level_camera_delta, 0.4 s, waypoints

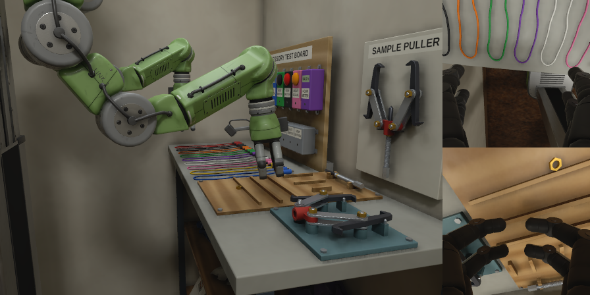R 114 212 765, 14 99 1, 5 -1 100, 21, tips 19 -19 131, 18 18 131, -18 17 130, -18 -18 131. L -137 140 1200, 0 100 0, 31 0 -95, 126, tips 18 74 147, 18 -74 147, -18 -74 147, -18 74 147. Base. Camera 259, 0 18 98, 100 1 0

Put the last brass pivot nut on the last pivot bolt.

R447518558499469496501t500500500i500501500m500500500r500500500 L500500500 B500500500
